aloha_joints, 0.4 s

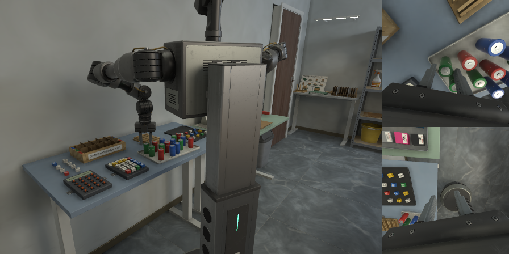R joints 112 61 -122 125 -74 1 22, 403 -400 219, 0 1 -100, -78 -63 0, 42. L joints 84 23 -116 107 -64 -14 147, 444 179 68, 1 0 -100, -42 -91 -1, 42. Torso joints 872. Base. Camera -767 511 545, 85 -43 -30, -45 -89 1
[1.473, 0.410, -2.033, 1.874, -1.117, -0.236, 2.565, 0.38, 1.956, 1.073, -2.131, 2.190, -1.284, 0.024, 0.386, 0.38, 0.872, 0.000, 0.000, 0.000]

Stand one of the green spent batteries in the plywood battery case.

[1.473, 0.409, -2.033, 1.873, -1.117, -0.236, 2.566, 0.18, 1.956, 1.074, -2.131, 2.190, -1.284, 0.024, 0.386, 0.38, 0.872, 0.000, 0.000, -0.001]
